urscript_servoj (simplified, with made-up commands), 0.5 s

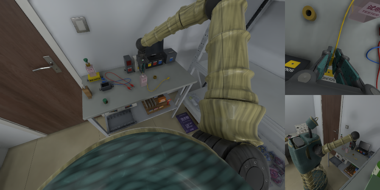R joints 124 30 30 91 -53 -55 31, 815 -270 54, -2 0 -100, -3 100 0, 11. Torso joints 623. Base. Head -20 52. Camera 121 -25 614, 58 -21 -79, -34 -94 0
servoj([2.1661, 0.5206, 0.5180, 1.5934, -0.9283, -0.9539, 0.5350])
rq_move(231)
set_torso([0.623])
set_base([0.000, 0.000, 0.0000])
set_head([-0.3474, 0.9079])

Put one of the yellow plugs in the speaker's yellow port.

servoj([2.1600, 0.5079, 0.5189, 1.5821, -0.9351, -0.9405, 0.5340])
rq_move(255)
set_base([0.000, 0.000, 0.0002])
set_head([-0.3467, 0.9065])
